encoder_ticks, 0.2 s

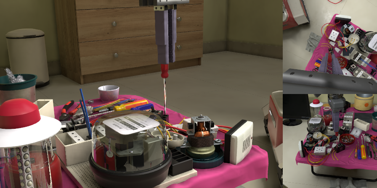R joints -35 91 47 0 43 -122, 593 396 172, -1 0 -100, 41 91 -1, 15. Camera 461 1158 307, 24 -93 -27, -97 -24 -3
1654,3079,2581,2049,2537,665,15

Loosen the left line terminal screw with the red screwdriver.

1656,3098,2566,2058,2536,771,6
